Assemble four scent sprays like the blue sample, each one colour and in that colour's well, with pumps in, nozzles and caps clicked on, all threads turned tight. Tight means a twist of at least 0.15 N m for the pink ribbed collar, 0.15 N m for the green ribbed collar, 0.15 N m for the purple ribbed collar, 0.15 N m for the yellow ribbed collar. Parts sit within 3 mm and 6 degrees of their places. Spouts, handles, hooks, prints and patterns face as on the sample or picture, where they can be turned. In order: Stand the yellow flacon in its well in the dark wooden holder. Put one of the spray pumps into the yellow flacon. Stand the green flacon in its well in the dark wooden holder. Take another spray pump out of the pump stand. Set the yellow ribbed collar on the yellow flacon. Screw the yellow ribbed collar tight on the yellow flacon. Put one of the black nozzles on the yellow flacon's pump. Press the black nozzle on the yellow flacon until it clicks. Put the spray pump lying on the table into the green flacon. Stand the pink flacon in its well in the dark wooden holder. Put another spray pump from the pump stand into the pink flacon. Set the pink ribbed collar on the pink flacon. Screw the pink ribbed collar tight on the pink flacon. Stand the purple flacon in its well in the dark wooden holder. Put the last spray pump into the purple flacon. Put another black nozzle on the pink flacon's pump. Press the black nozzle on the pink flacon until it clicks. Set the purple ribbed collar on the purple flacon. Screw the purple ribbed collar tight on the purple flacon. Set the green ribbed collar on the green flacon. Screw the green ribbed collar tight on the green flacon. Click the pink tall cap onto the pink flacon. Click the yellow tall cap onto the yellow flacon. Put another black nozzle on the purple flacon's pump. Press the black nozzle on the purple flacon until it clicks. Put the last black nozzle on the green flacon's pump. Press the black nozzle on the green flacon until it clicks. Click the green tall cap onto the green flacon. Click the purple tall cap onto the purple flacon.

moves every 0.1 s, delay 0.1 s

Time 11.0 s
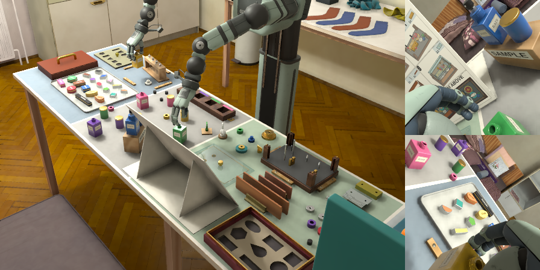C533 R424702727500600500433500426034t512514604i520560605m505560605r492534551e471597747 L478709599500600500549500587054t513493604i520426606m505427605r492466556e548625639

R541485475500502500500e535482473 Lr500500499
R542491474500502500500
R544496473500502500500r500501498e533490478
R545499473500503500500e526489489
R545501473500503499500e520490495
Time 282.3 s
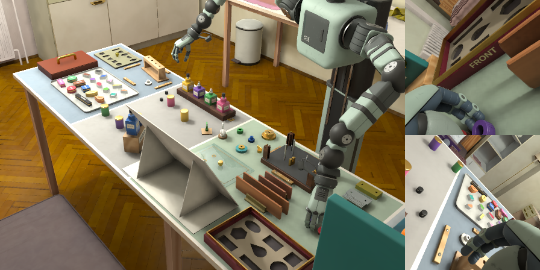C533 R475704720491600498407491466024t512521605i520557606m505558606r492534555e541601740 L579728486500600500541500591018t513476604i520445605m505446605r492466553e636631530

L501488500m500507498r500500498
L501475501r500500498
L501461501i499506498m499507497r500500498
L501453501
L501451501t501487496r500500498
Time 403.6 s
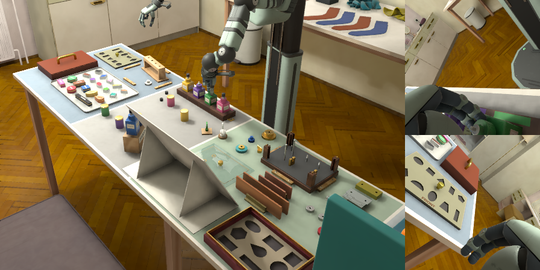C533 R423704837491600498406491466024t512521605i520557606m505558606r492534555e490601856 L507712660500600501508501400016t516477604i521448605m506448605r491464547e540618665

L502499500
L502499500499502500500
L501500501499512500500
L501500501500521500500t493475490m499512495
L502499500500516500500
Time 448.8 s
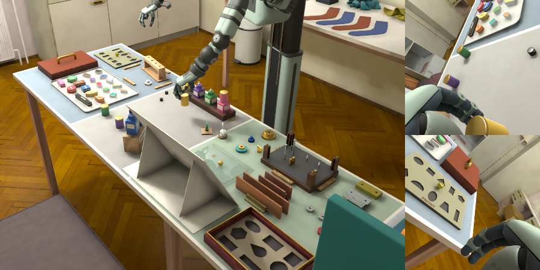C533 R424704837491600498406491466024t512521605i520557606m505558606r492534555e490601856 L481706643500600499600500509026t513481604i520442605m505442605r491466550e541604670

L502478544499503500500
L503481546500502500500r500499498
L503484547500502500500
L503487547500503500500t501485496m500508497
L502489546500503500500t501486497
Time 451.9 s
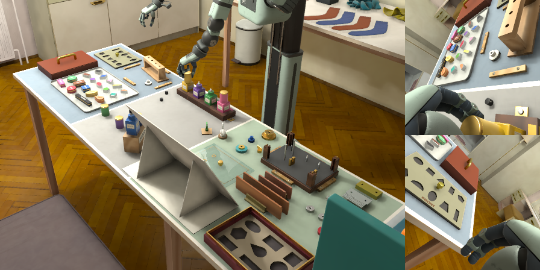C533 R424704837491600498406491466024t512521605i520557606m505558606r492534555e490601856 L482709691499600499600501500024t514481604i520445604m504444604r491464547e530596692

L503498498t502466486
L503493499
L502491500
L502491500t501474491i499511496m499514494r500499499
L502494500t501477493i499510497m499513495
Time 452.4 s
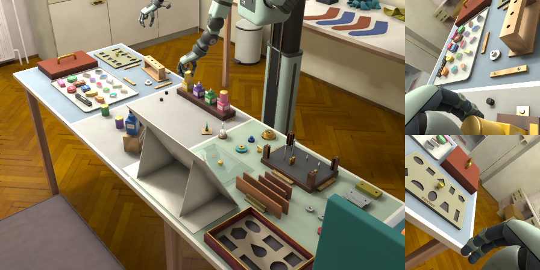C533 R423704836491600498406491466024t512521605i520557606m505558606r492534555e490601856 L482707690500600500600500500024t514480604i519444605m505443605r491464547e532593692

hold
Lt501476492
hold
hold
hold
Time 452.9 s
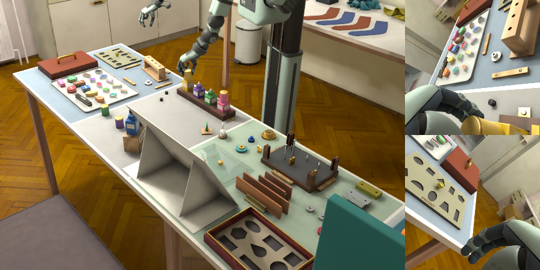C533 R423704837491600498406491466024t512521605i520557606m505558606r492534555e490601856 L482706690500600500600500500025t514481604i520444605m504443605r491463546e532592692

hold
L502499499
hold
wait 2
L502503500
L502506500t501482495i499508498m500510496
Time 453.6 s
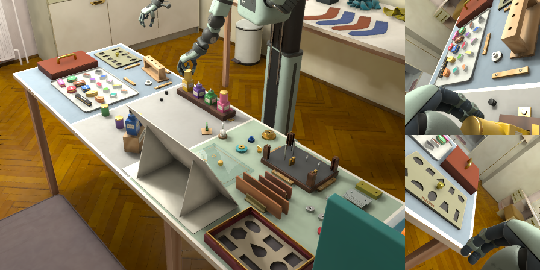C533 R424704837491600498406491466024t512521605i520557606m505558606r492534555e490601856 L483706690500600500600500500025t514481604i520444605m504443605r491463546e532592692

L501507500t500494499i500503499m500504499
L501506500t500501500i500499500m500499500
hold
Li500499500m500499500
Lt500500499i500499500m500499500
Lt500502500i500497500m500497500
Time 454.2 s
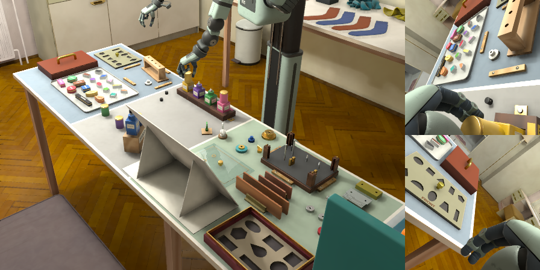C533 R424704837491600498406491466024t512521605i520557606m505558606r492534555e490601856 L483709690500600500600500500029t514483605i520442605m504441605r491463546e531595692

L501500499t500506500i500492500m500493500r500501502
Lt499507500i500491500m500492500r500501504
Lt499504500i500494500m501495500r500501504
Lr500501504
Lr500501504
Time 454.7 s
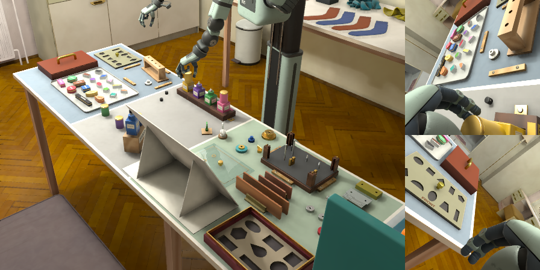C533 R424704837491600498406491466024t512521605i520557606m505558606r492534555e490601856 L483709690500600500600500500043t513489604i520434605m505433605r491464550e531595692

L502495500r500501504
L502490500r500501503
L501484499r500501502
L501479499
L499478500
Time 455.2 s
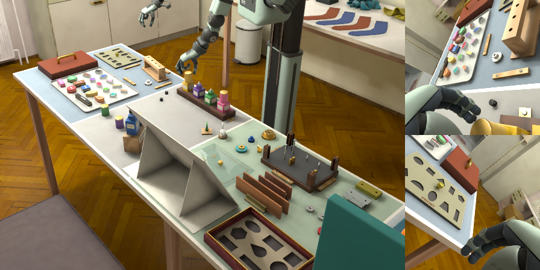C533 R424704837491600498406491466024t512521605i520557606m505558606r492534555e490601856 L483704690500600500600500500043t513489604i520434605m505433605r491466555e533592693

L495480500500502500500t500498500i500501500m500502500
L486487500500505500500t500495500i500505500m500505500
L477497499500508500500m500505500
L470510500501510500500t499495500i500505500m500505500
L467521500501511500500t499496500i500504500m500504500
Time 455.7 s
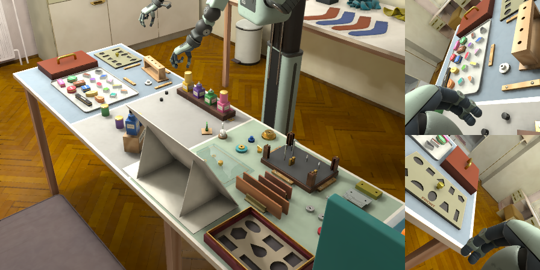C533 R424704837491600498406491466024t512521605i520557606m505558606r492534555e490601856 L475698690500600499600499491035t513485604i520438605m505438605r491466555e535588694

L472532500500510501500t500496500
L480538500500507501500m500502499
L488534500500504501500t501488497i499506499m500507498r500500499
L493526500500503501500t500499500i500501500m500501500r500500501
L497515500t500494499i499503500m500503500r500500499
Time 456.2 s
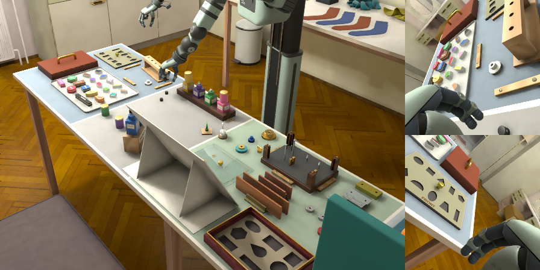C533 R423704837491600498406491466024t512521605i520557606m505558606r492534555e490600856 L462715690500600500597500477020t513477603i520444605m505444604r491466555e524608690

L500507499t499504501i500497501m500497501r500500501
L501503499500500500500
L501504499t500504501
L501505500
L501504500m500499500
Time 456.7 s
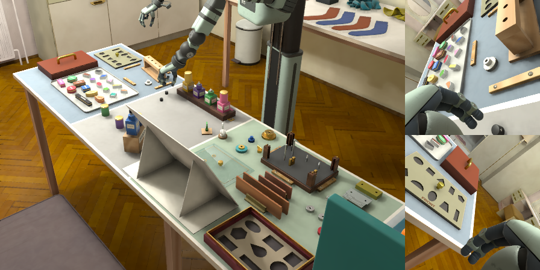C533 R424704837491600498406491466024t512521605i520557606m505558606r492534555e490600856 L461720690500600500597500476025t512479604i520441606m505442605r491466556e523613690

L502502500
hold
hold
hold
L499503500
L496507501
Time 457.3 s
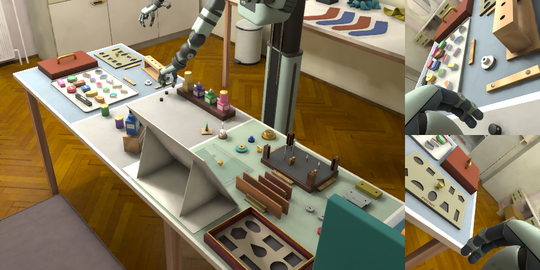C533 R424704837491600498406491466024t512521605i520557606m505558606r492534555e490600856 L461721691500600500597500476026t513480605i520441606m505441605r491466556e523614690

L495513501
L495517501t500497500i500502500m500502500
L497516501t500494500i500506500m500505500
L500510500
L501504499t500495500i500506500m500505500
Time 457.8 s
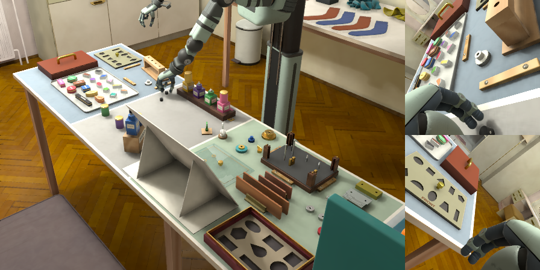C533 R423704837491600498406491466024t512521605i520557606m505558606r492534555e490601856 L458728691500600500597500476022t513478605i520443606m505443605r491466556e521622690

Lt500495500i500506500m500505500
Lt500495500i500506500m500505500
Lt500495500i500506500m500505500
Lt500500499i500501500m500505500
Lt500496499i500503499m500501500
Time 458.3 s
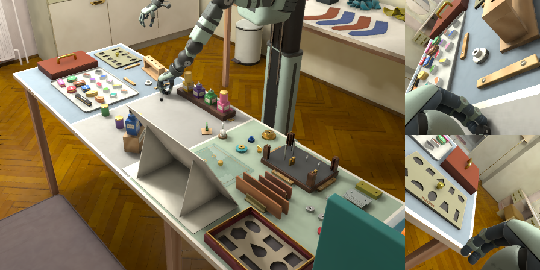C533 R424704837491600498406491466024t512521605i520557606m505558606r492534555e490600856 L458729691500600500597500476009t513472605i520451606m505450606r491466556e520623690

Lt501491497i499505498m500502498r500500498
Lt501492498i499504499m500500499
Lm500501499r500500497
Lm500502499
L501498500r500500498
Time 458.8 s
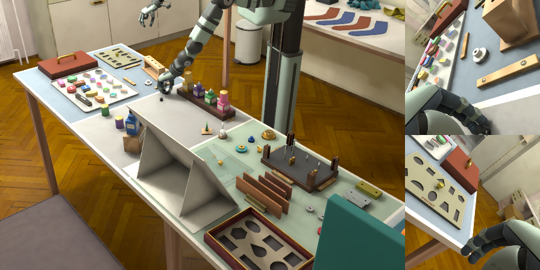C533 R424704837491600498406491466024t512521605i520557606m505558606r492534555e490600856 L458729691500600500597500476008t512472605i520451606m506450605r491466554e520623690

L501492500
L501483500i499504498r500499498
L502470500
L502458500
L501453500
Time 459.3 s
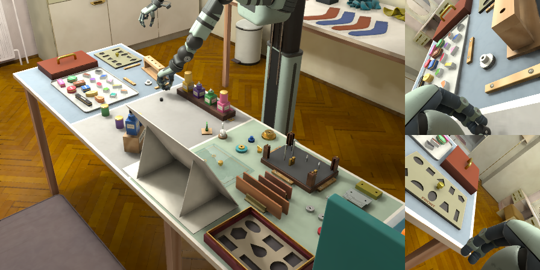C533 R423704837491600498406491466024t512521605i520557606m505558606r492534555e490600856 L458722691500600500597500476008t512472605i520451606m506450605r491466551e522616690

L501455500m499503499r500500499
L501466500t501493498
L501478499i499505499
L501489499
hold
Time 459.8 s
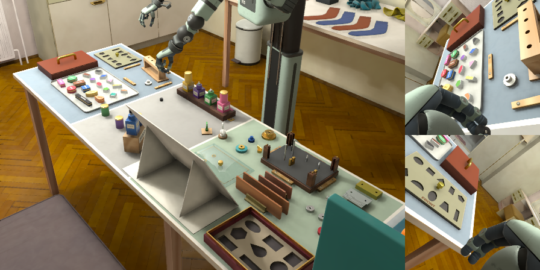C533 R424704837491600498406491466024t512521605i520557606m505558606r492534555e490601856 L458702691500600500597500476008t512472605i520451606m505451605r491465550e527600693

Lr500499499
hold
Lt501492498 B501500501
B505501508
B512501520
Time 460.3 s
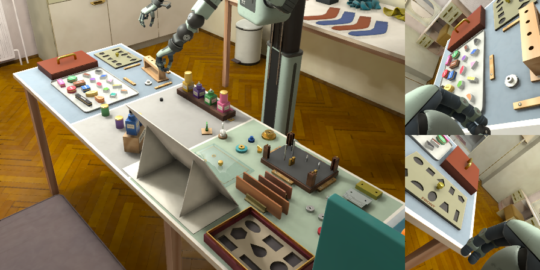C533 R423704836491600498407491465024t512521605i520557606m505558606r492534555e490600856 L458701691500600500597500476008t512471605i520451606m505451605r491464549e527600693

B520502534
B528502547
B535503557
B540504565
L502499500 B542505570
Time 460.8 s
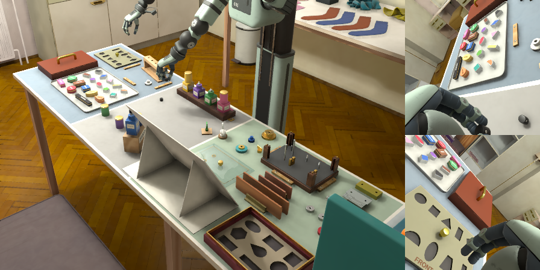C533 R403704801492600497414491450024t512521605i520557606m505558606r492534555e469601836 L462701664500600500600500493008t512471605i520451606m505451605r491464549e529601679

B542505572
B542505570
B540505566
B535504558
B529503549
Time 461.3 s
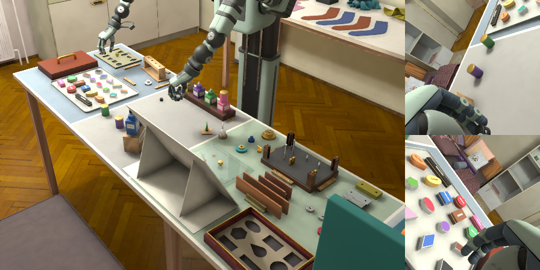C533 R384704740493600495430491429024t512521605i520557606m505558606r492534555e438600790 L477701623500600500598500519008t512471605i520451606m505451605r491464549e537600655

B522502537
B513501523
B505500509
hold
hold
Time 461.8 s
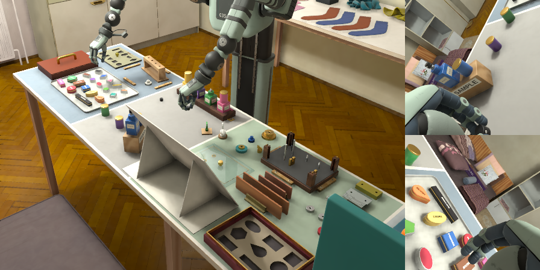C533 R381704716493600494437491423024t512521605i520557606m505558606r492534555e428600768 L485701609500600500596500529008t512471605i520451606m505451605r491464549e543599646

hold
hold
hold
hold
hold
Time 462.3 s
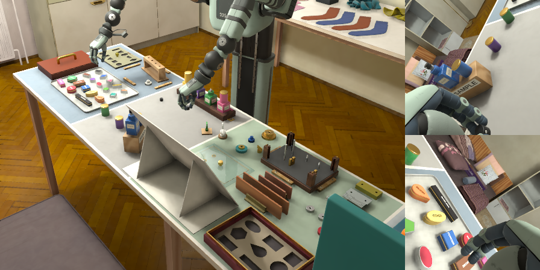C533 R381704717493600494437491423024t512521605i520557606m505558606r492534555e428601768 L485701609500600500596500529008t512471605i520451606m505451605r491464549e543600646

hold
hold
L502499506500501500500
L504498513500503500500
L505495525500505500500
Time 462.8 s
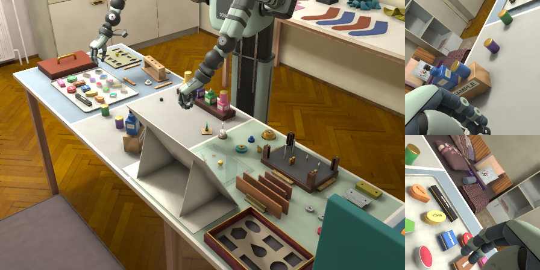C533 R381704717493600494437491423024t512521605i520557606m505558606r492534555e428601768 L485701611500600500596500528008t512471605i520451606m505451605r491464549e543599646

L507494536500506500500
L508494546500508500500
L509494551500510501500
L510496552500510500500
L510498554500510500500
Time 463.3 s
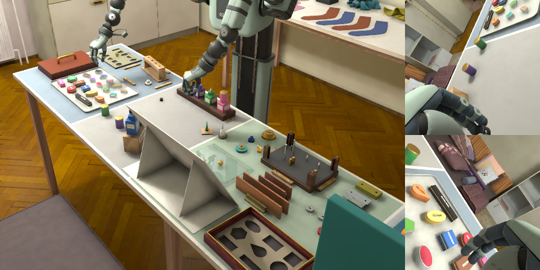C533 R381704717493600494437491423024t512521605i520557606m505558606r492534555e428600768 L489698634500600500599500513008t512471605i520451606m505451605r491464549e543591653

L510499554500510500500t501493499i499506498
L509500553500510500500
L509502552500510500500
L509504548500509500500e498499504
L508506540500507500500e499503498
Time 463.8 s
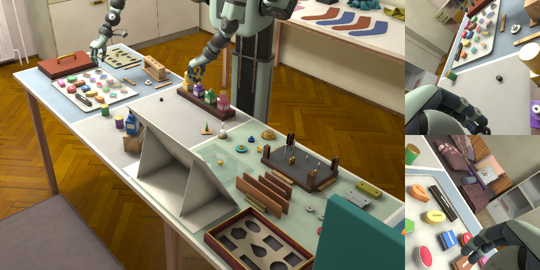C533 R381704717493600494437491423024t512521605i520557606m505558606r492534555e428601768 L493698663500600499600500495008t512472605i520452606m505451605r491464549e539585664

L506507529501506501500e494505500
L504507517e493507498
L502506508500501500500e497507494
L502504503
hold
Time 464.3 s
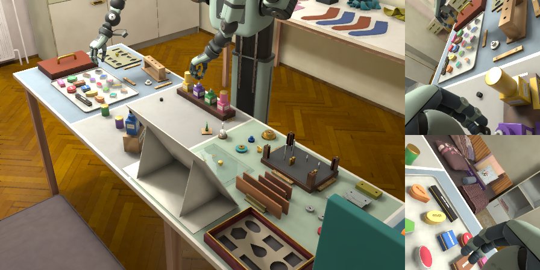C533 R381704717493600494437491423024t512521605i520557606m505558606r492534555e428600768 L495702674499600499599501487008t512472605i520452606m505451605r491464549e537587662

hold
hold
L501500501499502500500t502490496i499507497m500504498r500500499
L501502502499504500500t502489496
L501504502499505500500
L501505502499505500500r500499499
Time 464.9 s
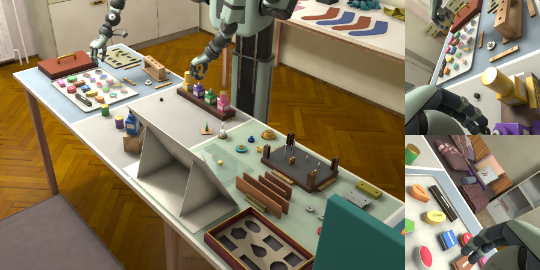C533 R381704717493600494437491423024t512521605i520557606m505558606r492534555e428600768 L495703675499600498599500484006t512471605i521453605m505451605r491464548e537588662

L501507502499503500500
L501507501499501500500
L502505500
L502503500
hold
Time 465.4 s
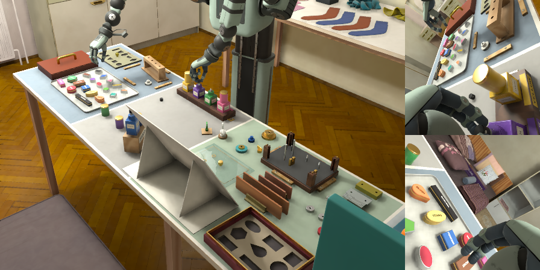C533 R381704717493600494437491423024t512521605i520557606m505558606r492534555e428600768 L495706675499600497598500480006t512471605i521453605m505451605r491463547e535591660

L501501500
hold
hold
L501500500
L501499500t502492498i498504499m500503499
Lt501497500i499501500m500501500
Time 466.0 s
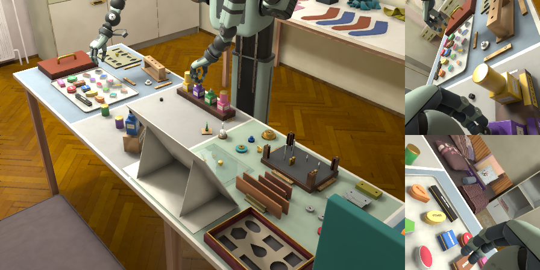C533 R381704717493600494437491423024t512521605i520557606m505558606r492534555e428601768 L495706675499600497598500480006t512471605i521453605m505451605r491463547e535591660

Lt500501500i500500499m500499500
Li501500500
Li500499500m500499500
Lt500501500i500499500m500499500
Lt500503500i500497500m500497500
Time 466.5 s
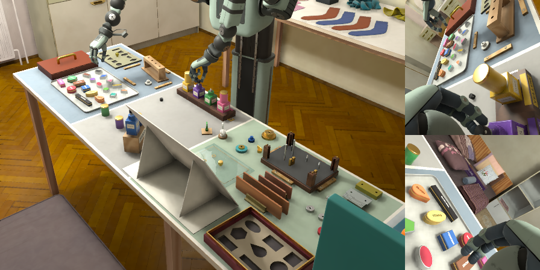C533 R381704717493600494437491423024t512521605i520557606m505558606r492534555e428600768 L495706675499600497598500480010t512473605i521451606m505450605r491463547e535591660

Lt500507500i500491500m500492500r500501502
Lr500501504
Lt500503500m500496500r500501504
Li499498500r500501505
Li499500500r500501504
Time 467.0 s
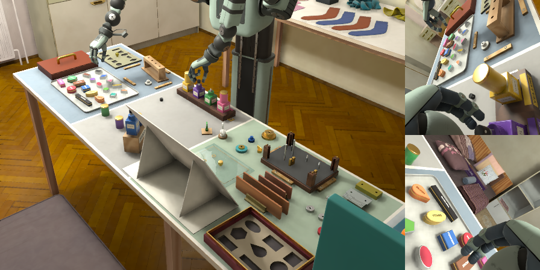C533 R381704717493600494437491423024t512521605i520557606m505558606r492534555e428600768 L495706675499600497598500480024t512479605i521443605m505442605r491465551e535591660

L501499500r500501503
L501496499501500500500r500501502
L501493498502500500500
L501491498503500500500
L501492498503500500500
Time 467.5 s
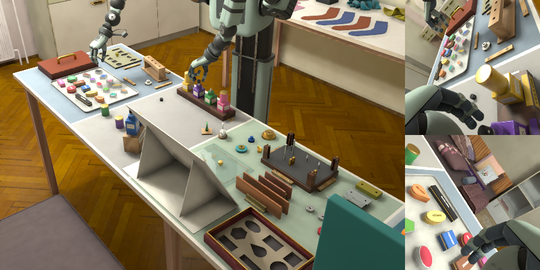C533 R381704717493600494437491423024t512521605i520557606m505558606r492534555e428600768 L495705675500600498598500480024t512479605i520443605m505442605r491466555e536590660

L501495499
hold
L501499500
hold
hold
hold
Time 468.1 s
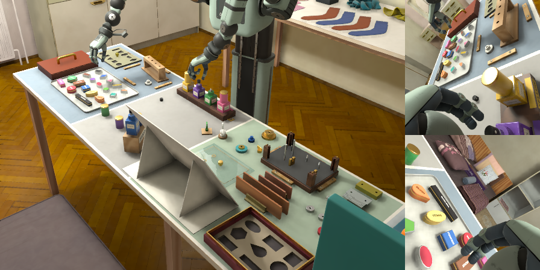C533 R381704717493600494437491423024t512521605i520557606m505558606r492534555e428600768 L495703674500600501598500480024t512479605i520443605m505442605r491466555e538588659

L502500500501500500500
Lt500497500i500502500m500502500
Lt500494500i500505500m500505500
Lt500493500i500505500
L501500501t500494500i500506500m500505500
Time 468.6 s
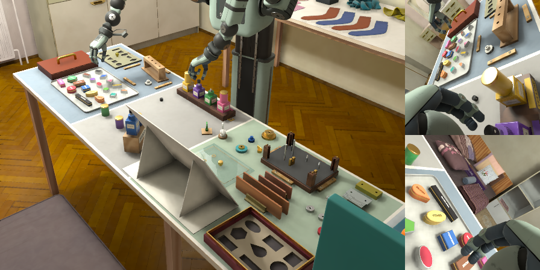C533 R381704717493600494437491423024t512521605i520557606m505558606r492534555e428600768 L495703674500600502598500480017t512475605i520446606m505445605r491466555e539589659

Lt500494500i500506500m500505500
Lt500494500i500506500m500505500
Lt500494500i500506500m500505500
Lt500494500i500506500m500505500
L502500500t500496499i500505499m500505500
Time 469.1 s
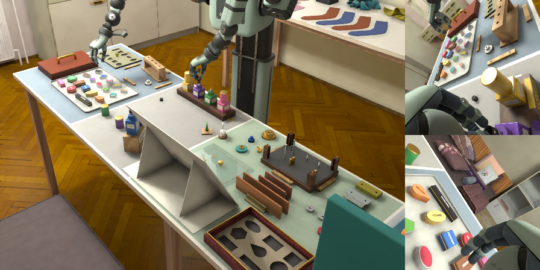C533 R381704717493600494437491423024t512521605i520557606m505558606r492534555e428600768 L495703674500600502598500480001t512466605i520454606m505452605r491466555e538589659

L502502500i500504499m500505500
L502505500t501494498i499504499m500502499
L501508500r500500498
L502512500t501491498i499503499m500500499
L503514500t502485495i498505498m500503498r500500497
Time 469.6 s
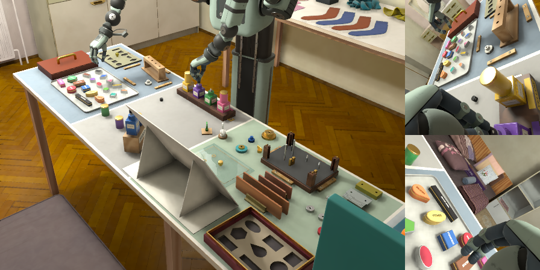C533 R381704717493600494437491423024t512521605i520557606m505558606r492534555e428600768 L495704674499600502598501480000t512464605i520459605m505457605r491466554e538590658

L503516499t503482493i498507497m500505497
L503516499r500500498
Lr500500498
Lr500500498
hold
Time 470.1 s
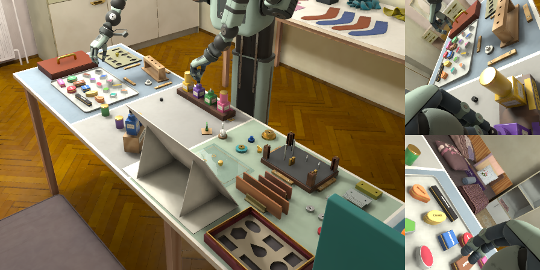C533 R381704717493600494437491423024t512521605i520557606m505558606r492534555e428601767 L495704674498600502598502480000t512463605i520459605m505457604r492466551e538591657

Lr500499498
L503511499
L503506499
L503501499r500499498
L503496499
L503496500t502491496i499501499m500500499r500500501
Lt501507499i501492500m500492500r500501505
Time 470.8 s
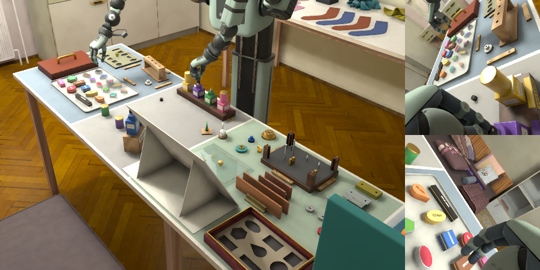C533 R381704717494600494437491423024t512521605i520557606m505558606r492534555e428601768 L495703674500600502598500480000t512461604i520459605m505457604r491465548e538589658

Lt500517501i501487501m500487501r500501507
Lt500517501i500489500r500501506
Li499491500
hold
Li500497500
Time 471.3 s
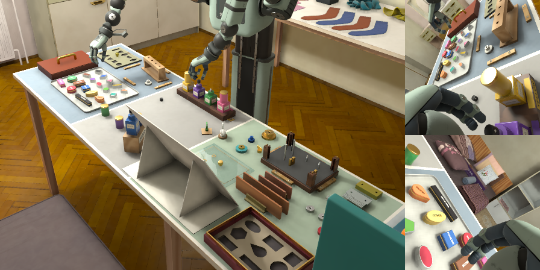C533 R381704717493600494437491423024t512521605i520557606m505558606r492534555e428600768 L495703674500600502598500480019t512477605i520446606m505444605r492466555e539589659

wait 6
L501500500
hold
hold
L500503501
L500507502499500499500
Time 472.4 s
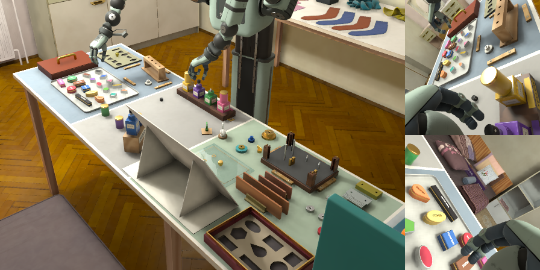C533 R381704717493600494437491423024t512521605i520557606m505558606r492534555e428600768 L495703674500600502598500480023t513478605i520443606m505443605r492466555e539589659

L500509502
L501508502
L501505501
L501501501
hold
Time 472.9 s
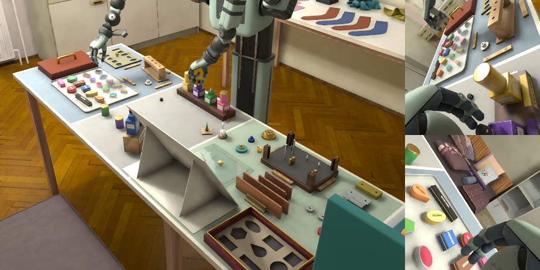C533 R381704717493600494437491423024t512521605i520557606m505558606r492534555e428600768 L494707675501600501598499480023t513478605i520443606m505443605r492466555e536592658

Lt500497500i500503500m500502500
Lt500494500i500506500m500505500
Li500506500m500505500
Lt500495500i500506500m500505500
Lt500495500i500506500m500505500
Lt500500499i500506500m500505500
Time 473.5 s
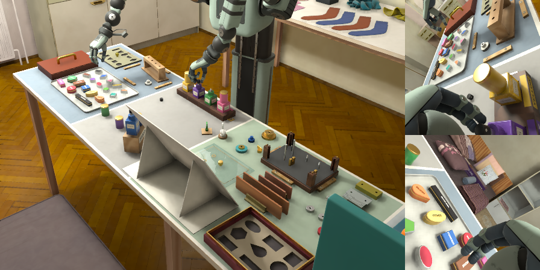C533 R381704717493600494437491423024t512521605i520557606m505558606r492534555e428600768 L495707675501600501598499480012t513473605i520449606m505448605r492466555e536592659

Li499501500m500506500
Li499500499m500506500
Lt500499500m500506500
Lt501493498i499507498m500501498
Lt501487497i499509498m500503497r500500498
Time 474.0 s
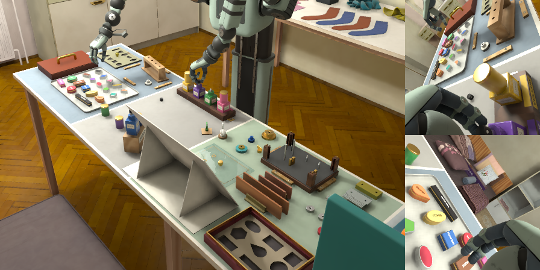C533 R381704717493600494437491423024t512521605i520557606m505558606r492534555e428600768 L494707675501600501598499480010t513475604i520451606m505455606r492466555e536592658

Lt501490498i499506499m500501498
Lt501490497i499506498m499502498r500500497
Lt501489497i499507498m499503498
Lt501488496m499504498r500500498
L502499500i498508497m500503499r500500498
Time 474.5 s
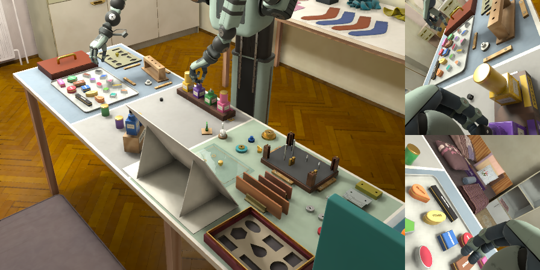C533 R381704717493600494437491423024t512521605i520557606m505558606r492534555e428600768 L495707675501600501598499480007t512473604i521453606m505455604r492466552e536592658

L502498500r500500498
L501497500t502489497r500500498
L501497500
Li498509497r500499498
hold
